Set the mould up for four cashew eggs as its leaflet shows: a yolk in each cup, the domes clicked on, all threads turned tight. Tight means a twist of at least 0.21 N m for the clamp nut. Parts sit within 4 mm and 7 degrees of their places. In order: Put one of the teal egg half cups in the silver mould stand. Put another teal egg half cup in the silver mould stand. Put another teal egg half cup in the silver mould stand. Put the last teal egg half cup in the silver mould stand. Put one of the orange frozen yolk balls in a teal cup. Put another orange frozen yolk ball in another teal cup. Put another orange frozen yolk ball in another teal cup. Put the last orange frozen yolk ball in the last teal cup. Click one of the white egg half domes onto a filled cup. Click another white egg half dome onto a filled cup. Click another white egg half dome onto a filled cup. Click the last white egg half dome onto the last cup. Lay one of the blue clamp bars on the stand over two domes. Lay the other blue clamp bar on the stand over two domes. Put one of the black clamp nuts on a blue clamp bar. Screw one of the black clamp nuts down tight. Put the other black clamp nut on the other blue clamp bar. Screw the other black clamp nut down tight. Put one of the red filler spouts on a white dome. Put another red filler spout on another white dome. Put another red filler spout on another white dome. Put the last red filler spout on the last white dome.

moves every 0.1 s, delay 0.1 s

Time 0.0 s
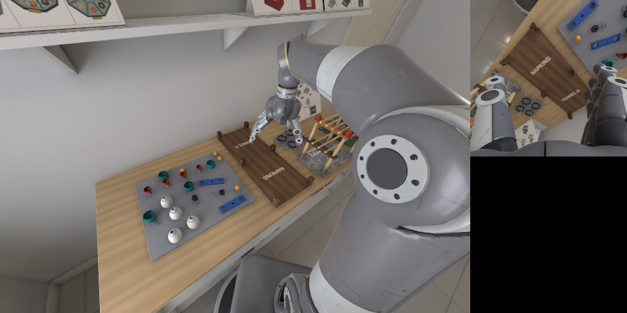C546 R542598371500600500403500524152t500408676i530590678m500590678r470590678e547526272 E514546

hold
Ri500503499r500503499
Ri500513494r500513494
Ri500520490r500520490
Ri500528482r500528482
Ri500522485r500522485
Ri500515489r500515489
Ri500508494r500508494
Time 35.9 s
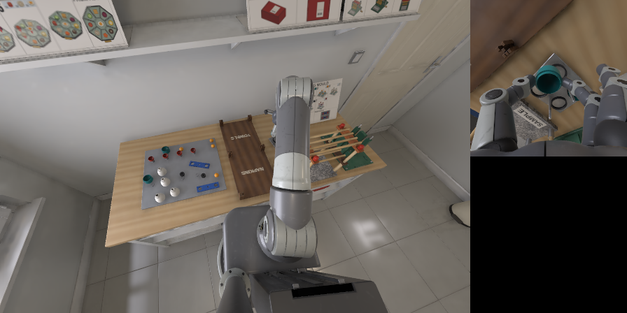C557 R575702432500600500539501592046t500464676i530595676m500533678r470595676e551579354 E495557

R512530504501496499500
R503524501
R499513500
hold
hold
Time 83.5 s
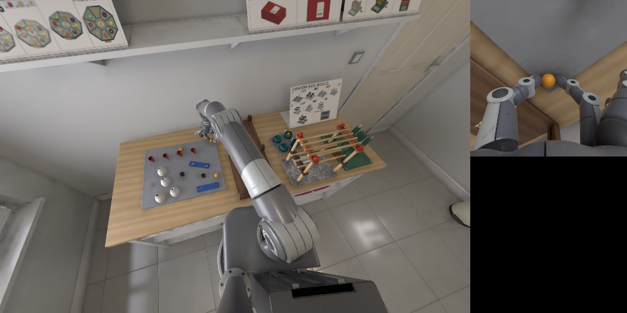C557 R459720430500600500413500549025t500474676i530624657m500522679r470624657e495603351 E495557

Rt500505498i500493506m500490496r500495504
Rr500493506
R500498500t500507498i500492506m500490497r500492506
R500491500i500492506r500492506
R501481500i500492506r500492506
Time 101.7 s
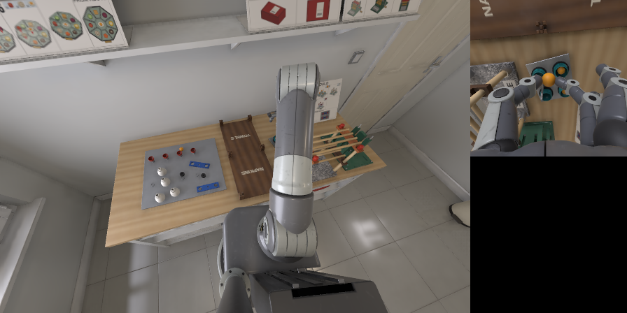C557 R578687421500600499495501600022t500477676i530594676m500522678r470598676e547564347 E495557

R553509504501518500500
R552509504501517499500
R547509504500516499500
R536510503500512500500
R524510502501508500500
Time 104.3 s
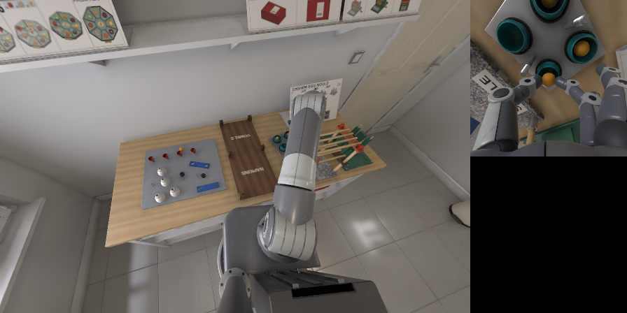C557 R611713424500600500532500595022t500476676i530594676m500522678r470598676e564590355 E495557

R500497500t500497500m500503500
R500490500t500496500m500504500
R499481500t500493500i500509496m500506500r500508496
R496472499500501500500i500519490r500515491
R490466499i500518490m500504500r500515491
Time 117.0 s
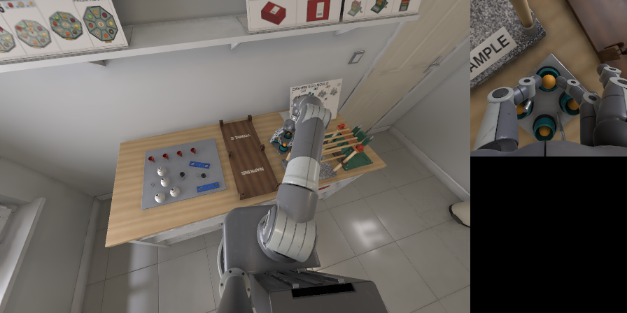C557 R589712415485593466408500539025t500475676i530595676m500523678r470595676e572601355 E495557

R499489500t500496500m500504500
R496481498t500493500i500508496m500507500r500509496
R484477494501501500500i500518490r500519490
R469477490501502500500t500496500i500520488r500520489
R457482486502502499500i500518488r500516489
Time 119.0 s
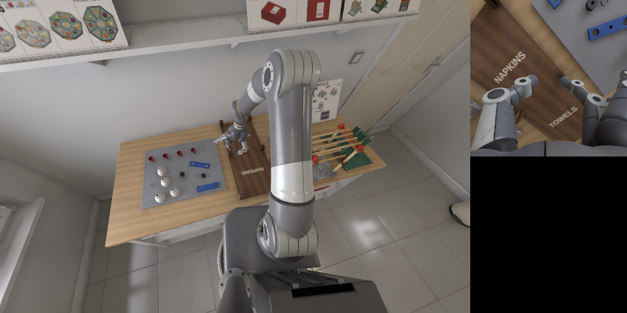C557 R496690383488598486415497553040t500468676i530625657m500531678r470625657e529547333 E495557

R451498475502502499500
R452499474503503499500
R452500473503503499500
R452502472503502499500
R453503472503502499500
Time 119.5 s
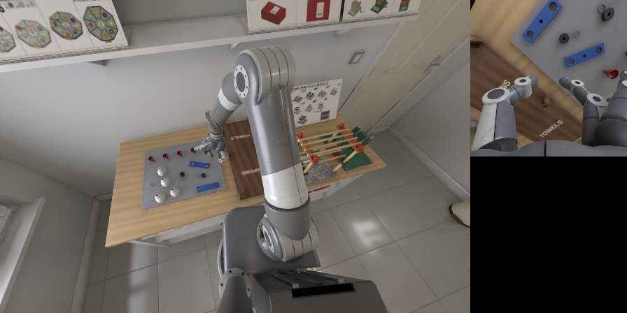C557 R469690369490599491418497557040t500468676i530625657m500531678r470625657e513544325 E495557

R453503471503502499500
R454503471503502499500
R455503471503502499500
R454503471503502499500
R454504470502502499500
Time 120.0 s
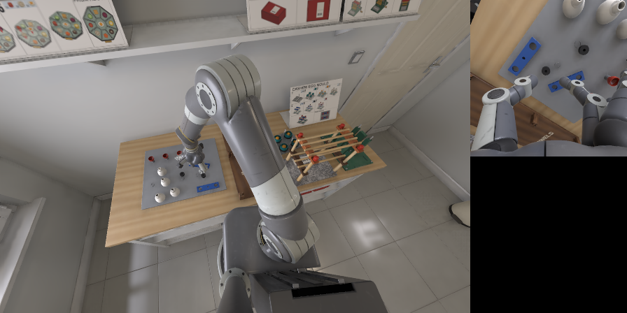C557 R443692352493600497420496560040t500468676i530625657m500531678r470625657e495545315 E495557

R454504470502502499500
R454504471503502499500
R455503471503502499500
R458504473503502499500
R467506479502502499500e475512479
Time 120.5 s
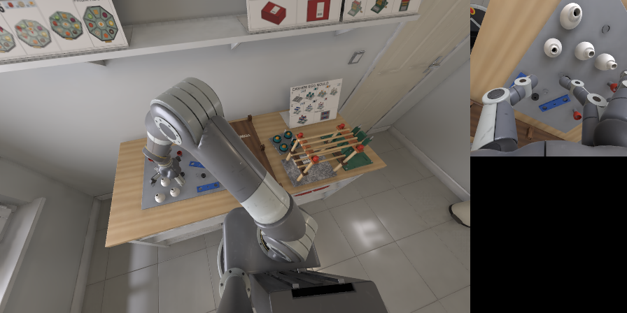C557 R418694337496600502423495564040t500468676i530625657m500531678r470625657e478551303 E495557

R479508486502501500500
R489506493
hold
R500499501500500500500
R501499500
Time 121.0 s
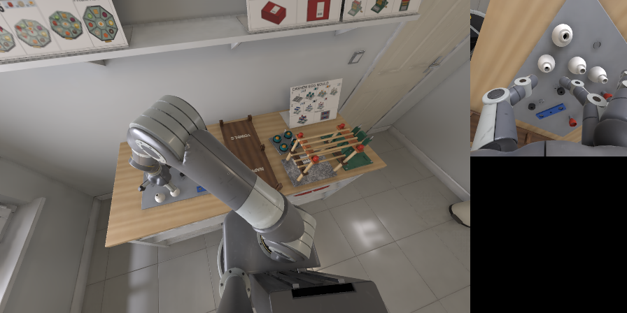C557 R412696333496600504424495564040t500468676i530625657m500531678r470625657e472553299 E495557

hold
hold
hold
R500507500t500502499m500497499
R500514500t500505499i500495504m500492498r500496503
R500520500t500501500i500500501m500497500r500499500
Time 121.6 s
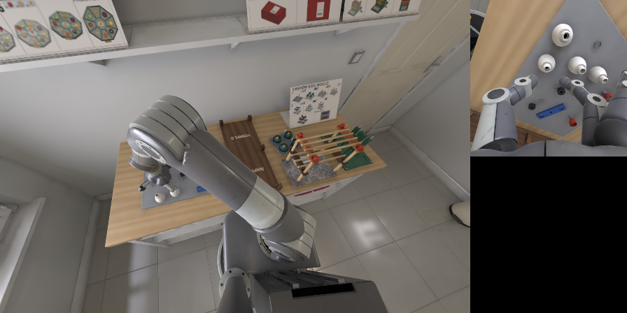C557 R412698333496600504424495564038t500468676i530625657m500529678r470624657e471555300 E495557

R500522500t500504500i500497503m500495499r500497502
R501523500t500500501i500502498m500500501r500503498
R501521500m500502501
R500517500i500502498
R500513500m500502500
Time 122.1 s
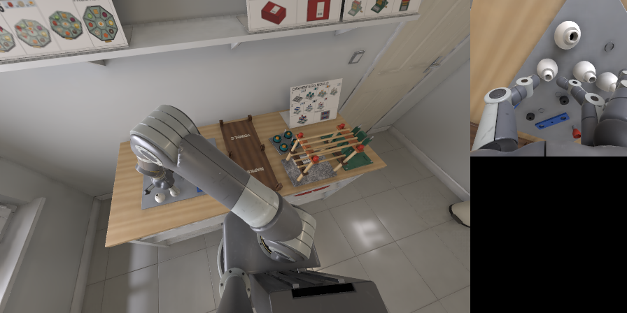C557 R412710333497600503424495564032t500470676i530623658m500526678r470625657e466563302 E495557

R500506500
hold
hold
hold
Rt500505500m500496500
Rt500506500
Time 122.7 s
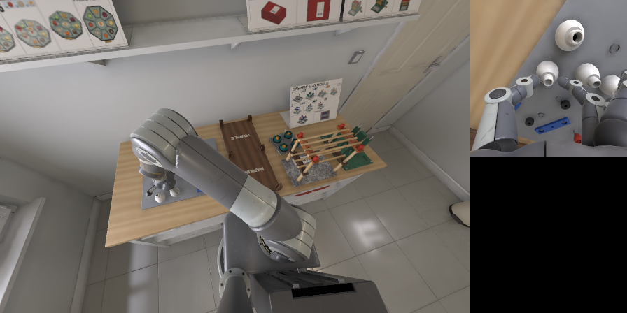C557 R412713333496600504424495564033t500471676i530625657m500527678r470625657e466564302 E495557

Rm500495500
Rt500506500m500495500
Rt500506500m500495500
Rt500506500m500495500
Rt500506500m500495500
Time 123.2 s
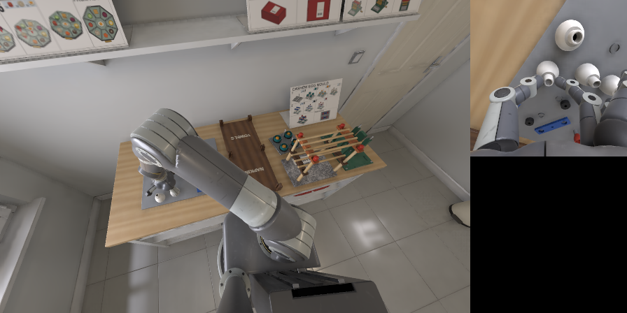C557 R412713333496600504424495564018t500479676i530625657m500520678r470625657e466564302 E495557

Rt500501500m500499500
Rt500506497i500497503m500491496r500498501
Rt500511495i500493506m500483493r500495505
R500499500t500514493i500493506m500478490r500491507
R501491500t500513494i500492506m500479491r500491507
R502482501t500513495i500492506m500478491r500492506
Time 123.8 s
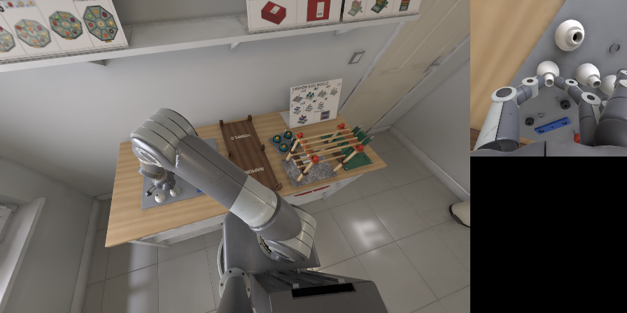C557 R412712333496600504424495564014t500482675i530619662m500519677r470617664e466562302 E495557

R510474506i500492506r500492505
R520472511i500492505r500492505
R532478519i500492505r500493504
R541488524i500492505r500492505
R544493526i500492505r500493504
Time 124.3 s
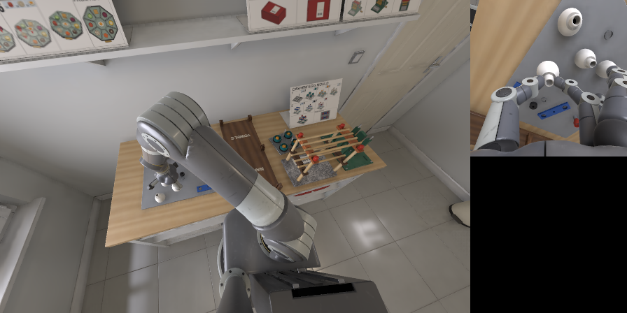C557 R423700339496600504424494564013t500481675i530607670m500518677r470606671e478551305 E495557

R544493526i500492505r500494503
R545493526
R546493526r500497501
R545493527i500499500r500497501
R545493527
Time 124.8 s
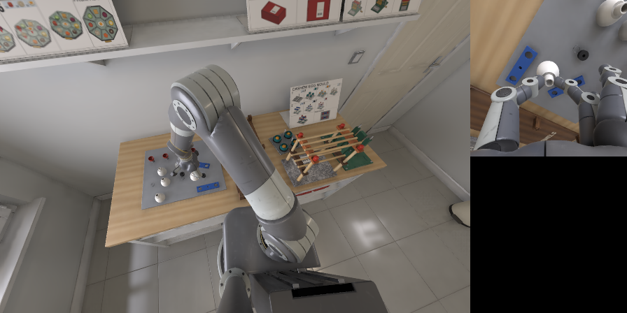C557 R448696354496600504424494564013t500481675i530598675m500518677r470598675e493545313 E495557

R545493526r500497501
R545493526i500498501
R544494526
R544494526
R545493526
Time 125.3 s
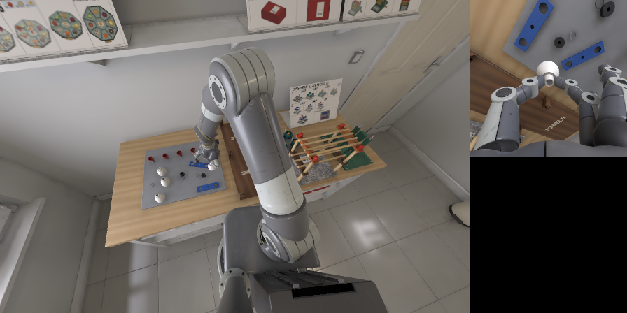C557 R473692368496600504424494564013t500481675i530596676m500518677r470594676e509542320 E495557

R546493526
R546494526
R544495526
R544496527
R545496527
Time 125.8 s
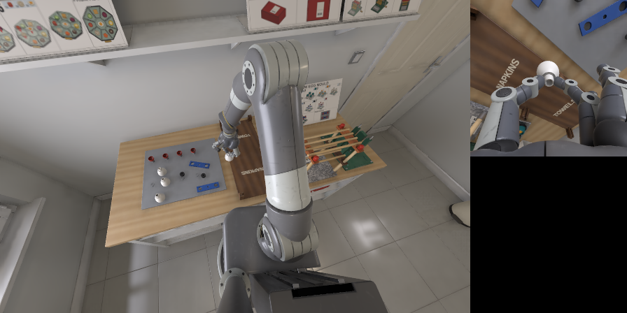C557 R498689383496600504424495564013t500481675i530596676m500518677r470594676e524541326 E495557

R546496526
R545496526
R544496526
R545497527
R545497527
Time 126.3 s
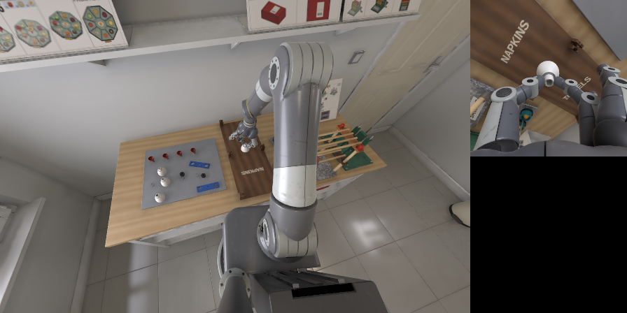C557 R523687398496600503424495564013t500481675i530596676m500518677r470594676e538545331 E495557

R545498526e518510511
R545498526
R545498527
R545498526
R545499526
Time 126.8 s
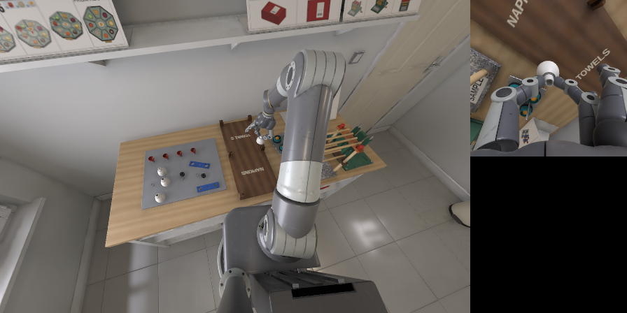C557 R549686413496600503424495564013t500481675i530596676m500518677r470594676e550552337 E495557

R545499526501500499500
R545499526
R545498527
R545498527
R545499526
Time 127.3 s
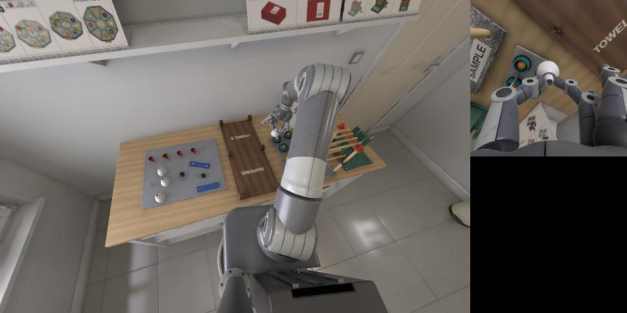C557 R574685427497600503424495564013t500481675i530596676m500518677r470594676e561564344 E495557

R544499526
R543498526
R542499524
R532503518
R521506512
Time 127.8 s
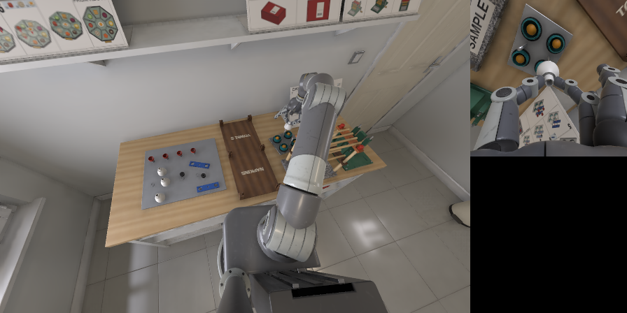C557 R598685441496600503424495564013t500481675i530596676m500518677r470594676e571584351 E495557

R509505506
R503502502
hold
R500499500
hold
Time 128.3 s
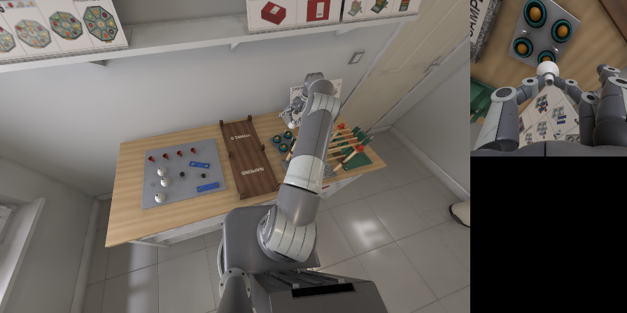C557 R602687443497600504424495564013t500481675i530596676m500518677r470594676e572588352 E495557

hold
hold
R499499501
hold
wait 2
R501508499499500501500
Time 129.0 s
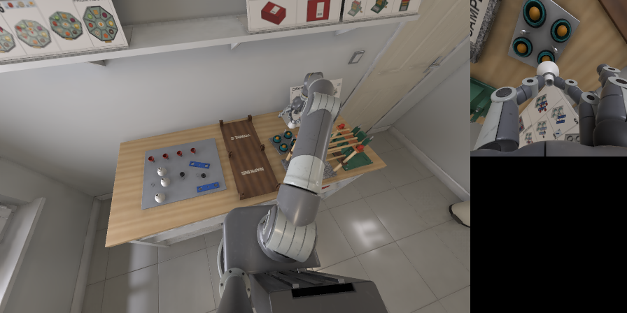C557 R601686444497600504424495564013t500481675i530596676m500518677r470594676e572588352 E495557

R501517499
R501527499499500501500
R501530499
R500529499
R500525500
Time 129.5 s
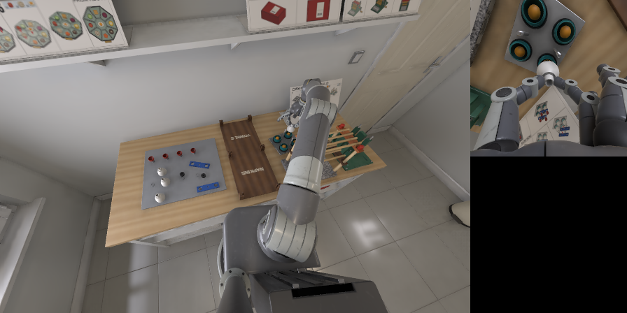C557 R602699443495600502424495564013t500481675i530596676m500518677r470594676e573597354 E495557

R500518500
R500511500
R500506500
R500506500
R500506500
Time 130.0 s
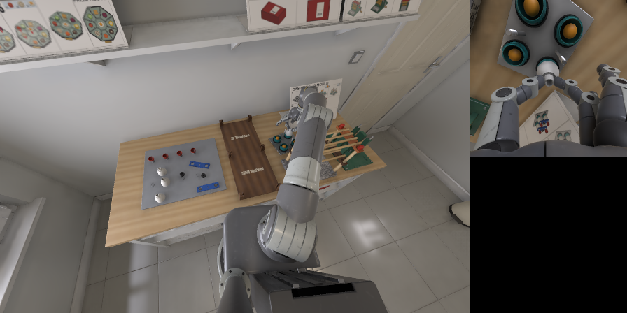C557 R602706443495600503424495564013t500481675i530596676m500518677r470594676e574602355 E495557

R500508499
R500510499
R500512499
R500512499
hold
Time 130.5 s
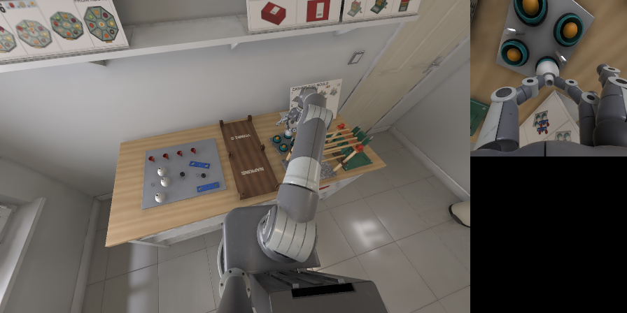C557 R602707444495600504424494564014t500481675i530596676m500518677r470594676e574602356 E495557

hold
hold
hold
hold
Ri500499500m500480492
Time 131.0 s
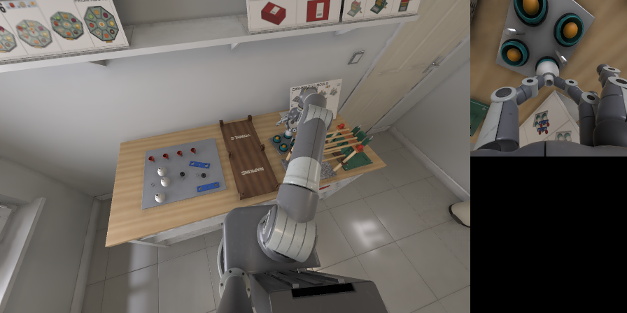C557 R602707444495600504424494564014t500481675i530596676m500518677r470594676e574602355 E495557

R500508499t500506498m500490497
R500504499t500499500i500501500m500499500
R499501499t500498500i500501500m500501500
R499496500t500497500m500503500
R499489500t500496500m500504500
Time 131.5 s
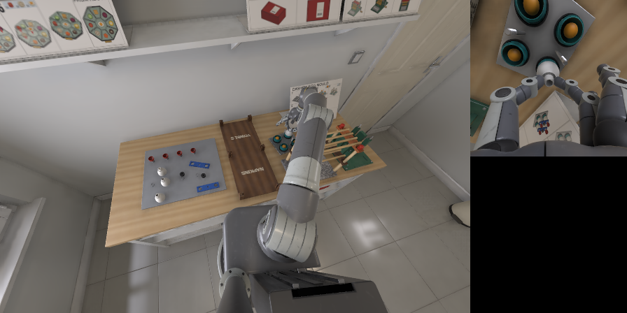C557 R602706443495600503424495564017t500479675i530596676m500520677r470594676e574601355 E495557

R497481498t500492500i500509495m500507500r500510495
R484479492i500516491r500517491
R470481486500501500500i500517490r500517491
R459489481500502500500i500516490r500516490
R453496479499502500500i500512491r500514489
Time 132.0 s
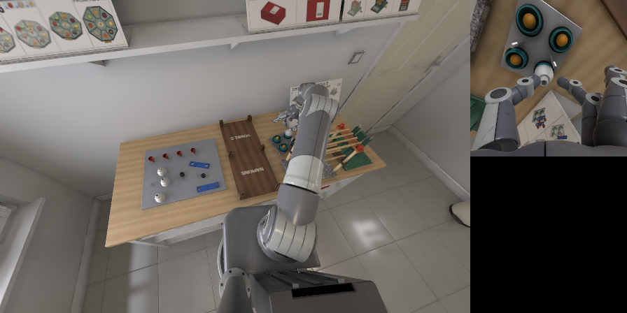C557 R593697439496600503424494565032t500472676i530611668m500527678r470610668e569582351 E495557

R451499478499502500500t500499500i500509492r500512491
R451499478500502501500
R452499478500502500500i500505496r500504497
R452499478499502500500i500506495r500501499
R451499478499502500500
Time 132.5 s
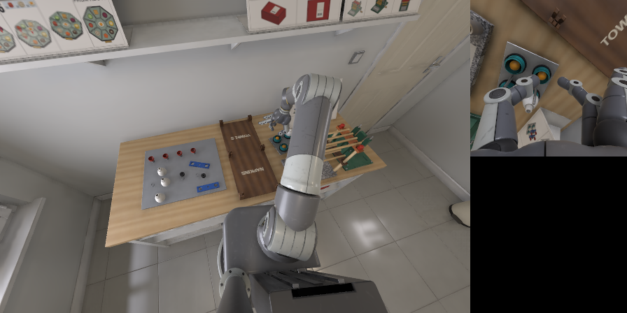C557 R565697427496600504427494568033t500471676i530619662m500527678r470624657e556566347 E495557

R451500478i500505496
R452499478499502501500i500502498
R452499478
R452500478500502500500
R452500478500502500500i500503497
